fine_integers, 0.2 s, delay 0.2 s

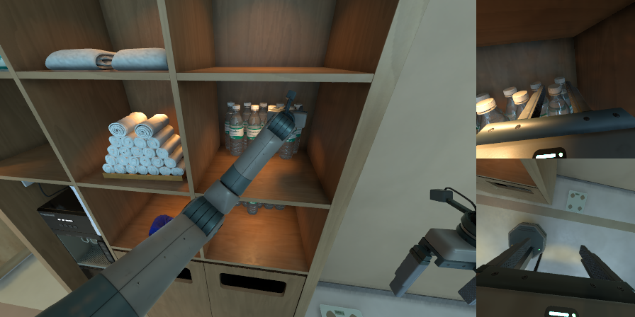R 383 -385 1204, 0 0 -100, 0 -100 0, 128. L 908 -142 1461, 95 -30 0, -30 -95 0, 53. Base. Head 6 29. Camera 147 5 1638, 87 9 -48, 10 -99 0
38311,-38501,120371,31388,-31,-29,12800,90774,-14224,146134,20596,-3170,20570,5346,0,0,0,1009,5008

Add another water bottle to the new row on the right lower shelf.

38307,-38503,120391,31386,-31,-27,12800,91154,-14329,146211,20595,-3166,20568,5346,3,-3,-3,1003,5005
